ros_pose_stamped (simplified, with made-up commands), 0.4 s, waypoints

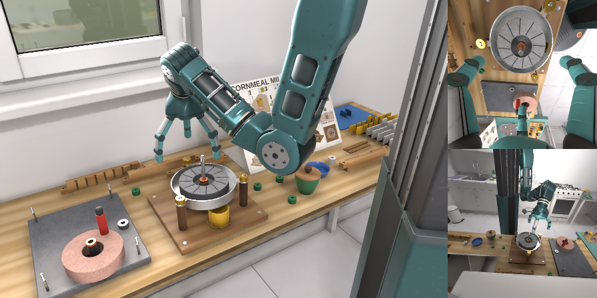R 370 -180 204, 1 1 -100, -27 96 1, 139, tips 0 -78 153, 68 39 152, -67 39 153. Base. Camera 140 552 633, 16 -85 -50, -98 -18 -2
pose: {position: {x: 0.3699, y: -0.1801, z: 0.2038}, orientation: {x: -0.134, y: 0.991, z: 0.005, w: 0.004}}
gripper: {position: 0.1394}
thumb: {thumb_x: 0.0000, thumb_y: -0.0783, thumb_z: 0.1526}
index: {index_x: 0.0676, index_y: 0.0390, index_z: 0.1522}
middle: {middle_x: -0.0672, middle_y: 0.0388, middle_z: 0.1525}
base: {forward: 0.0000, left: 0.0000, turn_left: 0.000}

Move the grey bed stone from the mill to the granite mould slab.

pose: {position: {x: 0.3427, y: -0.2114, z: 0.1912}, orientation: {x: -0.098, y: 0.995, z: 0.000, w: 0.001}}
gripper: {position: 0.1399}
thumb: {thumb_x: 0.0000, thumb_y: -0.0780, thumb_z: 0.1528}
index: {index_x: 0.0682, index_y: 0.0395, index_z: 0.1529}
middle: {middle_x: -0.0674, middle_y: 0.0392, middle_z: 0.1524}
